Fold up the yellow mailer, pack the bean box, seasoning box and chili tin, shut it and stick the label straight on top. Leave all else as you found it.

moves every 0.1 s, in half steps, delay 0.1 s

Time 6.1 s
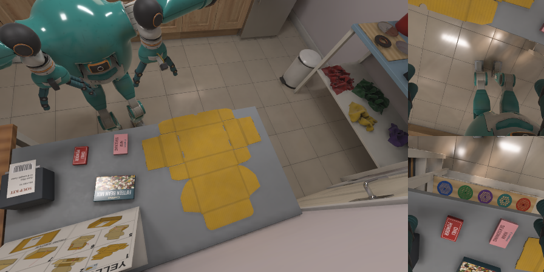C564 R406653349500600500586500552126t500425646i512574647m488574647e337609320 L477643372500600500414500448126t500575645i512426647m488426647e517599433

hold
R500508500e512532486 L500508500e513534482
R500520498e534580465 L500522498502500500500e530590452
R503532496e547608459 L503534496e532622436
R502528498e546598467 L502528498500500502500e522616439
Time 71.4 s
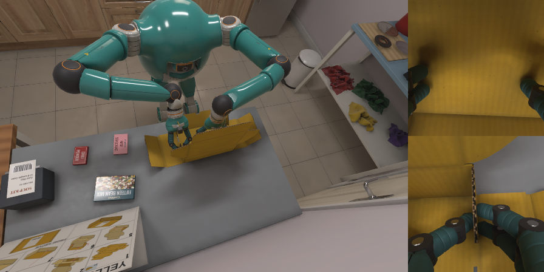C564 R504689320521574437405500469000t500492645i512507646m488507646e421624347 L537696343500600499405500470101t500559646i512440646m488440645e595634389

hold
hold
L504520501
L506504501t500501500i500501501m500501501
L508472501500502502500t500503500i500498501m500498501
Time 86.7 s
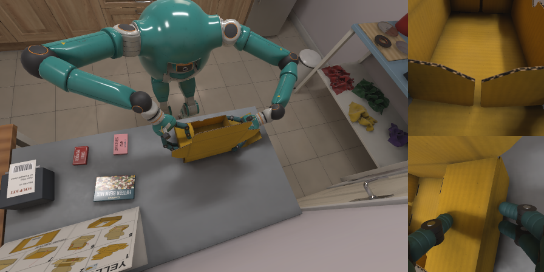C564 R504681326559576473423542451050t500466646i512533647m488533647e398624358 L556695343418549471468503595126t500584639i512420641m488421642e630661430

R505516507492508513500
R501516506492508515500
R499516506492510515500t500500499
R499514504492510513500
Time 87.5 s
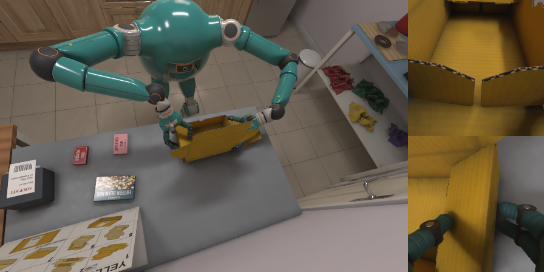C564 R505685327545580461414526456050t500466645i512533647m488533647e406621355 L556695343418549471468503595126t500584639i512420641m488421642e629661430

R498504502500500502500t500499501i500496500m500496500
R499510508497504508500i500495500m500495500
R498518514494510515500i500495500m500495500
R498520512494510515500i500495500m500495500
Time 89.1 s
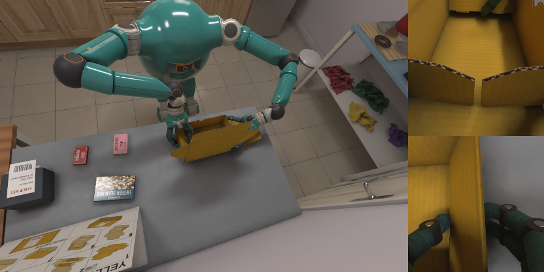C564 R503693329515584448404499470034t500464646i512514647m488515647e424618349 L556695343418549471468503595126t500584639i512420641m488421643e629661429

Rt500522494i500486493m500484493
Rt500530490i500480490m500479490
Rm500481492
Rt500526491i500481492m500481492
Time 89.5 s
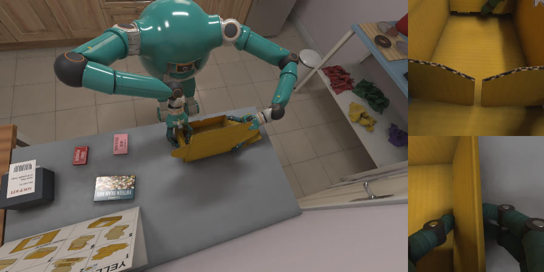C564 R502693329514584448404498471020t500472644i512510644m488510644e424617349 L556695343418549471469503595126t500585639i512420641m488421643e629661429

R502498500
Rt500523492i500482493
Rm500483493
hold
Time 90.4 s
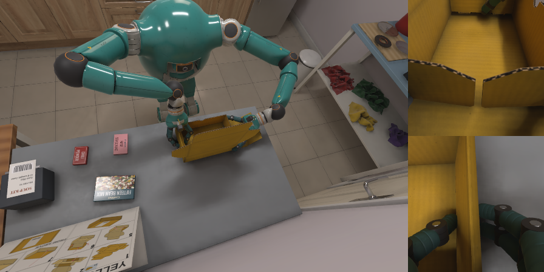C564 R502693329514584448404498471018t500472645i512508645m488508645e424617349 L557694343418549471468503595126t500588637i512418640m488419642e629661430

Rt500509498i500493498m500493498 L508494503t500503497i500496498m500496497
Rt500506498i500495498m500496499 L525486508t500508494i500488495m500488493
Ri500496498 L539480512t500508494i500489494m500487492
Rt500507498i500496498 L544478515
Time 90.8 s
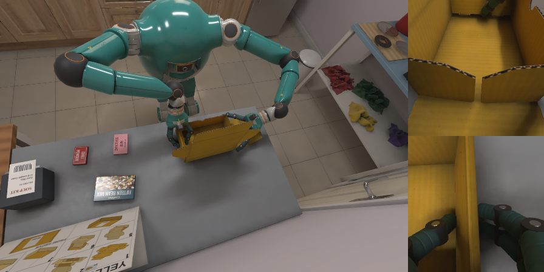C564 R502693329515584448404498471020t500471645i512508645m488508645e425617349 L561692344418549471468503595126t500594632i512408636m488410636e631659432

Rt500509498i500494499m500494499 L533482511t500503498i500496497m500494496
L514492504
hold
Ri500494498m500494498
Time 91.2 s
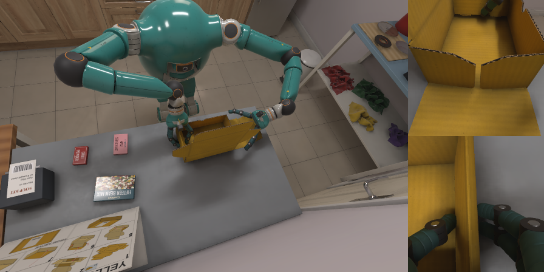C564 R502693329515584448404498471020t500471645i512508646m488508646e424617349 L566689346418549471468503595126t500597630i512404633m488404633e631658435

Rt500510498 Lt500499501i500501501m500501501
L504494503502498502500t500491507i500510506m500510506
L507486507505494505500t500488509i500512508m500512508
L516466517513484508500t500488509i500511507m500511507
L526444526522476512500t500489508i500513508m500512508
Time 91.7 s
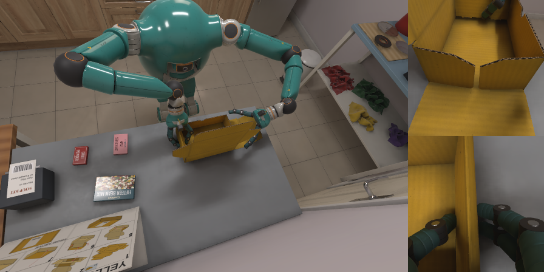C564 R502693329515584448404498471019t500471645i512508646m488508646e424617349 L567685348418547468462497593126t500586638i512414639m488415639e632655438

L526432530530468515500t500489507i500512507m500511507
L516430529533462519500t500488505i500511505m500511505
L499438520535460522500t500489503i500511503m500512503
L478448511539458522500i500510501m500511501
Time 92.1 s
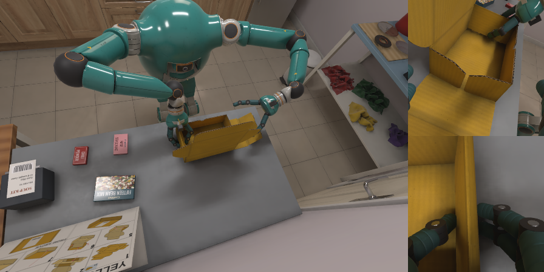C564 R502693329515584448404498471019t500471645i512508646m488508646e424617349 L571671353422545457441469575126t500572645i512428646m488428646e634643450

L463454502541456523500i500513500m500513500
L458458499541454523500t500497500i500512500m500512500
L454464495539456522500t500492500i500512500m500512500e494470497
L453470491535460520500t500490500i500512500m500512500e493474481
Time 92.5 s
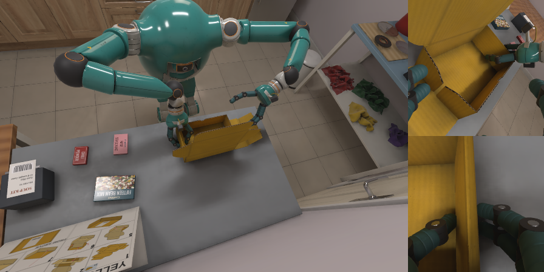C564 R502693329515584448404498471019t500471645i512508646m488508646e424617349 L561661352432548445429438533103t500564646i512445647m488445647e633636452

L450478484534464517500t500491499i500512500m500512500
L439488476530468517500t500492499i500512500m500512500
L430496467528470516500t500492499i500512500m500512500
L423500460528470516500t500491500i500512500m500512500
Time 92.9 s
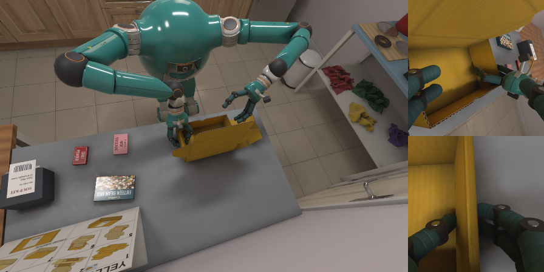C564 R502693329515584448404498471019t500471645i512508646m488508646e424617349 L547659346440553440433425501077t500554645i512459647m488459647e631633440

L416502455528468516500t500490500i500512500m500512500
L412504454528468514500t500489500i500505500m500505500
L412504454528468514500t500490500i500505500m500505500
L414506452526468516500t500490500i500503500m500503500e434486401
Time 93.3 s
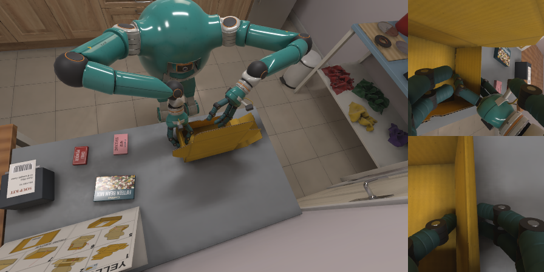C564 R502693329515584448404498471019t500472645i512508646m488508646e425617349 L528660335447559439446421471057t500541645i512467647m488468647e621631417

L415510450524472514500t500488500i500503500e429488408
L417516451521478511500t500493499i500507499m500507499e424494415
L421520451515482508500t500498500i500501500m500501500
L432526457511486506500t500496499i500503499m500503499
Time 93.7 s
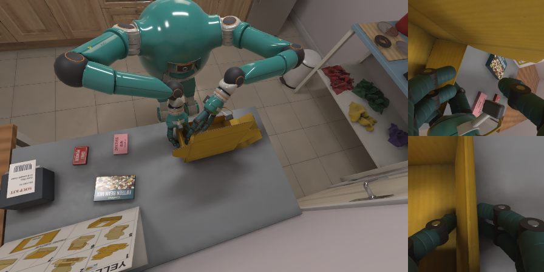C564 R502693329515584448404498471019t500472645i512508646m488508646e424617349 L512663325452563439457423453044t500533645i512472646m488472646e605630397

L443528463507490505500t500498500i500498500m500498500
L460528472
L475524480t500500501
L486518488
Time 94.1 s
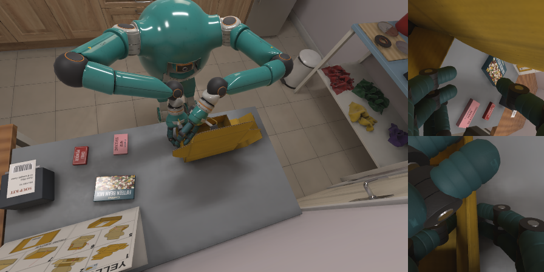C564 R502693329515584448404498471019t500472645i512508646m488508646e424617349 L503669319453564439461424449044t500531645i512471646m488471646e595633389

L493512495
hold
L500502500
hold
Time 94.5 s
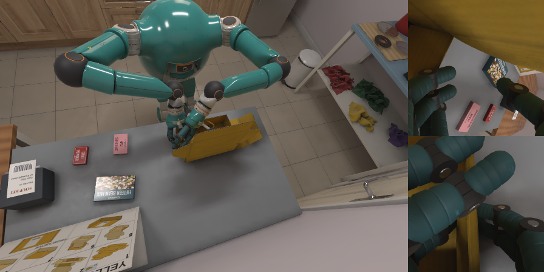C564 R502693329515584448404498471019t500472645i512508646m488508646e424617349 L502671318453564439461423449044t500531646i512470646m488471646e594634389

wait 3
L500498500
hold
L502498500
hold
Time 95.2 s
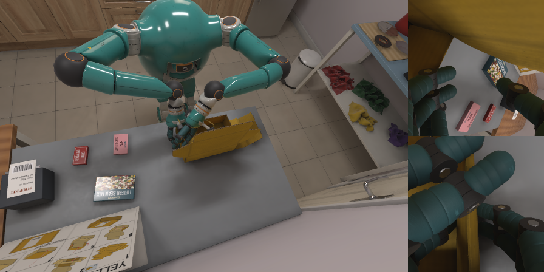C564 R502693329515584448404498471019t500472645i512508646m488508646e424617349 L502670318453564439461423449044t500531646i512470646m488471646e594634389

hold
hold
L498508500
L500518500
L502520502
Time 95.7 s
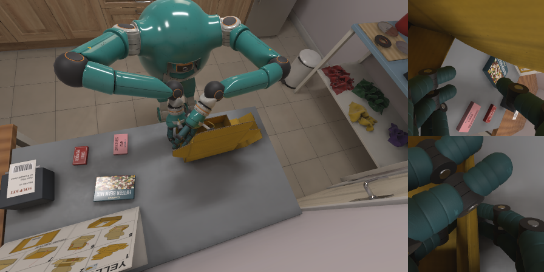C564 R502693329515584448404498471019t500472645i512508646m488508646e424617349 L502672318453564439461423449044t500531646i512470646m488471646e594635388

L504518501
L502518500i500499501m500497501
Li500497501m500494501
Lm500492502
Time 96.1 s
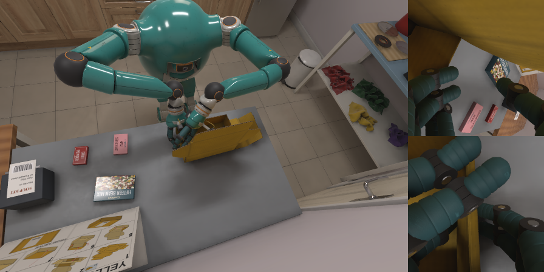C564 R502693329515584448404498471018t500472645i512508646m488508646e424617349 L502673318453564439461423449040t500531646i512474646m488476645e595636389

Li500495501m500491502
L502520498i500494502m500489502
L504526499i500493502m500489502
Rm500494497 L508530499i500492502m500487502e504510501
Rt500510497i500493497m500492497 L509534497i500490502m500485502e504510501
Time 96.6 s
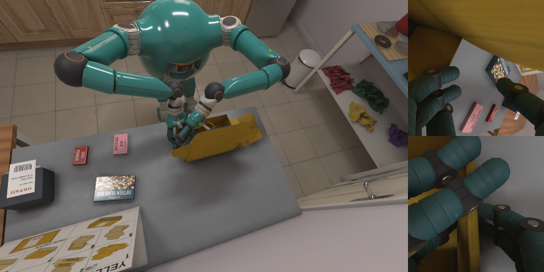C564 R502693329515584448404498471018t500473645i512508646m488508646e424617349 L502673319453564439461423450038t500531646i512475646m488477646e596636389

Rt500511496i500492496m500491496 L507534497i500488502m500483502
Ri500491496 Li500487502m500481502
R502500498500500500500t500511497i500489496m500489496 Li500486502m500480502
Rt500509498 Li500484502m500478502
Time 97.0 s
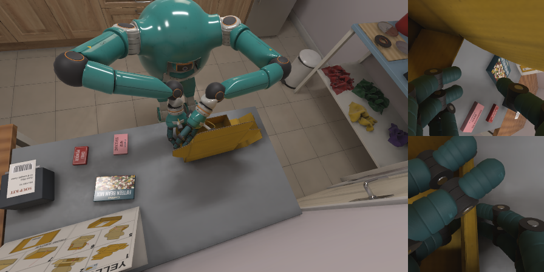C564 R502693329514584448404498471011t500478643i512506645m488506645e424617349 L503674319453564439461423450038t500531646i512476646m488478646e596635389

Rm500489496 Li500483502m500477502
Ri500490496 Li500482502m500476502
Rt500503499m500490495 Li500482502m500476501
Lm500476501
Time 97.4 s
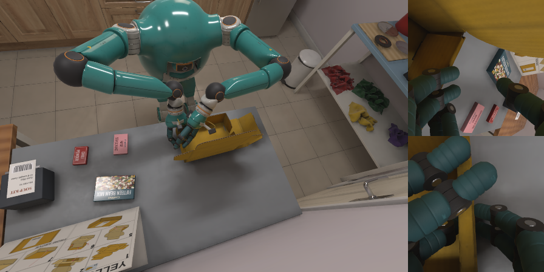C564 R502693329514584447404498471005t500482643i512504645m488504645e424617349 L503674319453564439461423450041t500531646i512473646m488474647e596635389

Rt500509497i500487494m500486493 Li500482502m500476500
Rt500510496i500486493m500485493 Lm500476500
Rt500513495i500483492m500483492 Li500482502m500476500
Rm500483492 L502534498502498500500i500482502m500476500
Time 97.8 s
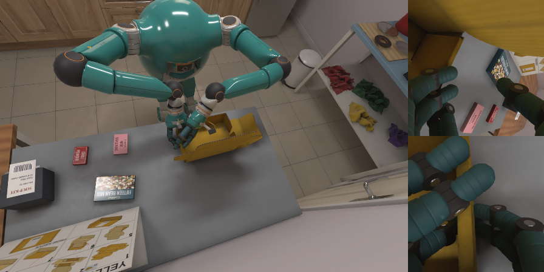C564 R502693329514584447404498471004t500482643i512503645m488503645e424617349 L503673319453564439461423450043t500531646i512472646m488472647e596635389

Lm500476500
Li500482502m500476500
Li500482502m500476500
L500526498i500481502
L494508497m500476500
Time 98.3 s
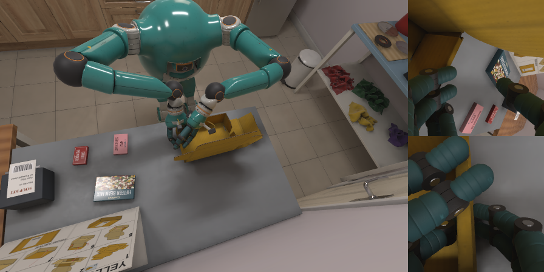C564 R502693329514584447404498471004t500482643i512503646m488503645e424617349 L503673318453564439461423449045t500531646i512470646m488470647e596635389

L492504497
L496514499
L500526502i500490501m500489500
L503534505i500492500m500492500
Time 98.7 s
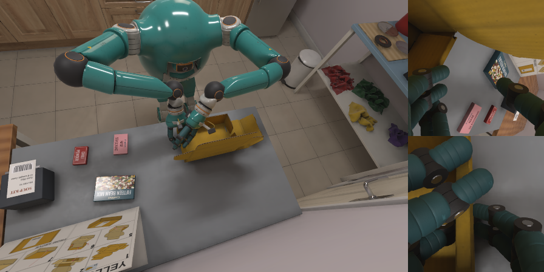C564 R502693329514584448404498471003t500482644i512503646m488502645e425617349 L502671318454564439461423450053t500531646i512463648m488460647e595635389

L506538503i500493500m500493500
L506542503i500492500m500493500
L504542501i500492501m500492500
Lm500490501
